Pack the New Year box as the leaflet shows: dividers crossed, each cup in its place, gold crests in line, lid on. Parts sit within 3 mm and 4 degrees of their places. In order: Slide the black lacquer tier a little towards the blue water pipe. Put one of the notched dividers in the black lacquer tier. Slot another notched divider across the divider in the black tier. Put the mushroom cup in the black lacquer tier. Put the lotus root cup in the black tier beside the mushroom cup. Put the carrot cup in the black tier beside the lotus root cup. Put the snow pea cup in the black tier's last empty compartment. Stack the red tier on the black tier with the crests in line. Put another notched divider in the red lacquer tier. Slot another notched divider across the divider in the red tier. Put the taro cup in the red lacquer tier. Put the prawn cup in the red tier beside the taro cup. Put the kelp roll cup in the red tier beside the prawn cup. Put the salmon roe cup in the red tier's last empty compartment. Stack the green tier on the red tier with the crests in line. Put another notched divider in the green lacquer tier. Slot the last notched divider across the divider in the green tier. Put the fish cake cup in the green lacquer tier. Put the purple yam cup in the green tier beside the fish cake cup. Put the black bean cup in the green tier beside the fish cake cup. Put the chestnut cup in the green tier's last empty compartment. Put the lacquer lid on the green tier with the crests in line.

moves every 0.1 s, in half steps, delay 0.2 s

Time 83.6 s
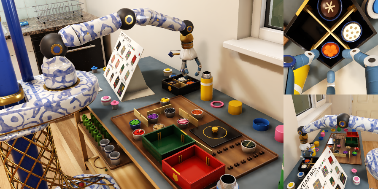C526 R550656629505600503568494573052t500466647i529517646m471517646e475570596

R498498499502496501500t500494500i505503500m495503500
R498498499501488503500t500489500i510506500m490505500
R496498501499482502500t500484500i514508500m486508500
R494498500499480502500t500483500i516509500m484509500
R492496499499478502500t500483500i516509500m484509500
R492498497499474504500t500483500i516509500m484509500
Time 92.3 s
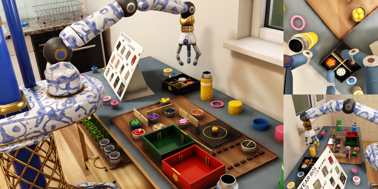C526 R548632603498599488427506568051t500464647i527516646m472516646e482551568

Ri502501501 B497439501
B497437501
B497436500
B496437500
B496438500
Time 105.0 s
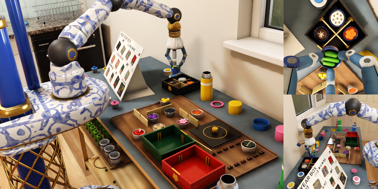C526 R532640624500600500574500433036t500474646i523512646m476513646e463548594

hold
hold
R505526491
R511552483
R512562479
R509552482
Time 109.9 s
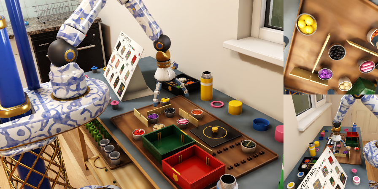C526 R514654554503600500532499405142t500401636i585549636m415549636e465526569

R493494389498524499500
R499492389498524499500
R501492390498526499500e524504458
R507492392498524499500e527508461
R509492391498524499500
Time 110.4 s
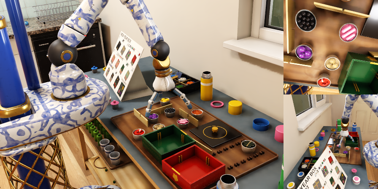C526 R513652526504600499510499401142t500398633i588551634m412551634e471524556

R514490390498524499500
R518490392498524499500
R523490394497524497500
R525492394497524497500
R528494393496524499500
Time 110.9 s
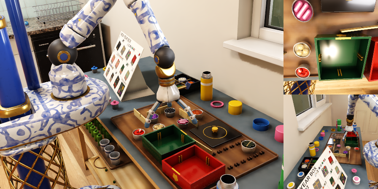C526 R516650500504600497491498400142t500398633i588551634m412551634e479529543

R533500397498522499500
R537506398499522497500
R539512397497522497500
R540522402497520497500
R541528409497520497500
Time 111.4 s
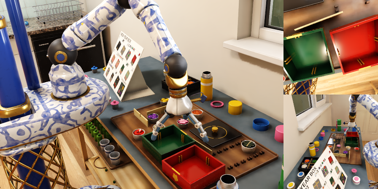C526 R526651470504600495468497405142t500398633i588551634m412551634e488540529

R538530424499518497500
R528526444498512499500
R516516472498506499500e510534484
hold
R502498501499500497500
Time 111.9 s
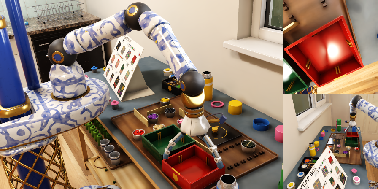C526 R533657452503600494456496410142t500398633i588551634m412551634e493555517

hold
R499504497
R494522498498502499500
R491540495498504499500
R492546497
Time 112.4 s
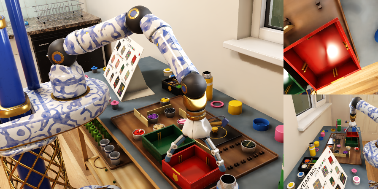C526 R534658452505600493455496411142t500398633i588551634m412551634e494556517

R496540499
R498530499
R500522500
hold
R500504500
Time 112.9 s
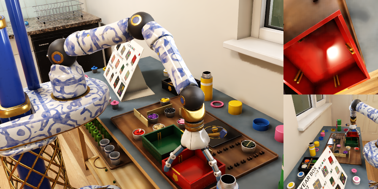C526 R532668451504600492454495411142t500398633i588551634m412551634e495561515

R500500500
Rt500504504i496498503
Rt500510508i491495507
Rt500511508i491495507
Rt500499499i491495507
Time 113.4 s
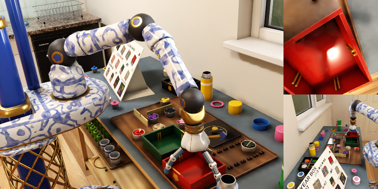C526 R532669451505600492454495411142t500402636i585549637m412551634e495561515

Ri489494507
Ri489493506
Ri489494503
Ri491495501
Ri490495500
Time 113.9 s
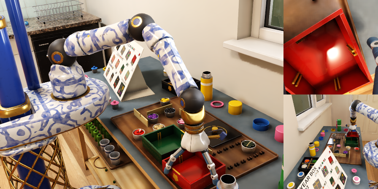C526 R532669451505600492454495411142t500401636i569540646m412551634e495561515

Ri489494500
Ri489494500
Ri489493500
Ri489493500
Rt500505503i494496501m506496504
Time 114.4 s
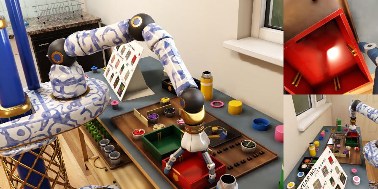C526 R532669451505600492454495411142t500401636i553531646m412551634e495561515

Rt500517508i479488499m520488511
Rt500528511i466480493m535480515
Rt500530510i461477489m538477513
Ri461478489
hold
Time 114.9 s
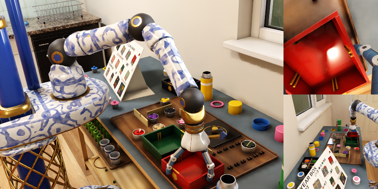C526 R532669451505600493453496412142t500408639i546527647m420549637e495561515

R500502500500500500500m533477512
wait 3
R499500502
R499498502
Rt501527509i462478489m531477512
R500496500
R500494500
R500494500
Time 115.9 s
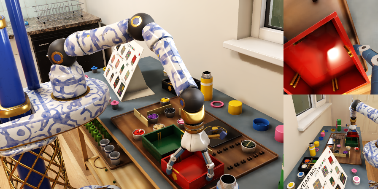C526 R532668451505600493453496412142t500408639i546527647m420550637e495561514

R498494499
R498488499t501527509m531476512
R500478500t501527509
R500466500t501527509
R500452500t502527509
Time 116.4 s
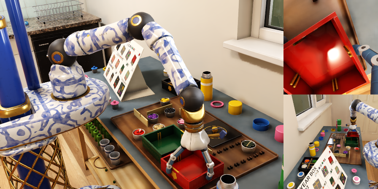C526 R532666451505600492454496411142t500408639i545526647m419549637e494559515

R498456499t502527509m531476512
R500474500t502527509
Rt502527509
Rt502526509
Rt502526509
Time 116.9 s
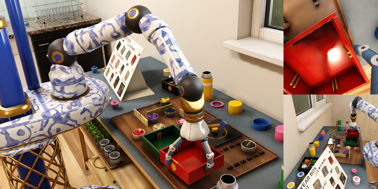C526 R532658451505600492454496412142t500408639i545526647m419549636e493555516

R499486510t502526509m531476512
R500462530t502526509
R500450559t502526509i464479489
R499456587t502526509e488452574
R499466604t502526509e486456586
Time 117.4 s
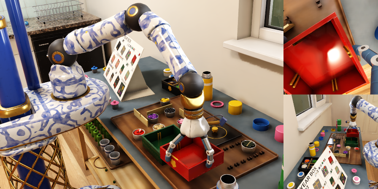C526 R532652457505600492454496411142t500408639i545526647m418549636e492549522

R501474611t502526509
R501478611t502526509
R499478614t502526509
R500478613500500500500t502526509
R500478613t502526509m530476513
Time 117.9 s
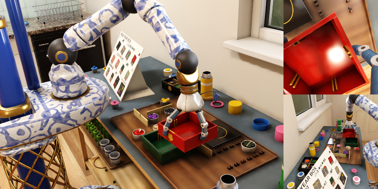C526 R532645486505600492454495412142t500408639i545526647m418549636e486538544

R500480613t502526509
R500478613502500501500t502526509
R499478610t502526509i465478490
R500478613t502525509
R501480611t502525509m532476513e458496564
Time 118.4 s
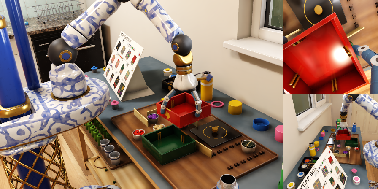C526 R532640515506599492453495412142t500408639i544526648m417548636e476532562

R501478611t502525509
R499478610t502526509
R501478611t502526509i465479490
R501478611t502526509
R500478613t502525509
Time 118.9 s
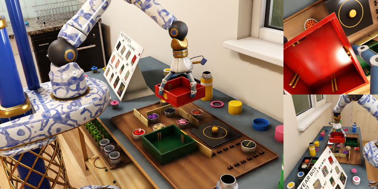C526 R532635544506600492453495412142t500407639i544526648m417548636e464531577

R500480613501500498500t502525509
R498482612t502525509
R500484613t502525509
R500490613502500501500t502525509
R501502611t502525509
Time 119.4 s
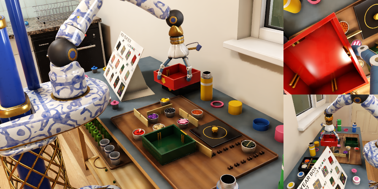C526 R532630574506599491453495412142t500407638i544526648m417548636e455533588

R500514613t502525509e488540540
R501524611t502525509
R500534606t502525509
R499542604t502525509
R500548602t502525509
